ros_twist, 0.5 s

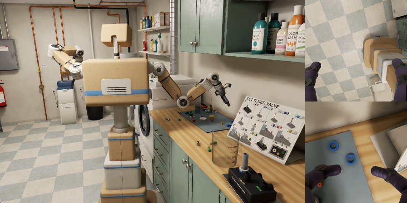R -3 -774 179, -3 -48 -88, -100 6 0, 48, tips 0 -33 131, 0 32 132. L 365 367 276, 0 0 -100, 0 -100 0, 126, tips 0 75 146, 0 -74 147. Base. Camera -1568 -197 642, 97 -2 -26, -3 -100 -2

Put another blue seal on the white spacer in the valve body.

right_twist: {linear: {x: 0.026, y: -0.045, z: -0.177}, angular: {x: 0.56, y: -0.03, z: 0.05}}
right_gripper: {position: 0.049}
right_thumb: {thumb_x: 0.000, thumb_y: 0.000, thumb_z: 0.000}
right_index: {index_x: 0.000, index_y: 0.000, index_z: 0.000}
left_twist: {linear: {x: 0.000, y: -0.001, z: 0.000}, angular: {x: 0.00, y: 0.00, z: 0.00}}
left_gripper: {position: 0.126}
left_thumb: {thumb_x: 0.000, thumb_y: 0.000, thumb_z: 0.000}
left_index: {index_x: 0.000, index_y: 0.000, index_z: 0.000}
cmd_vel: {linear: {x: 0.000, y: 0.000}, angular: {z: 0.000}}
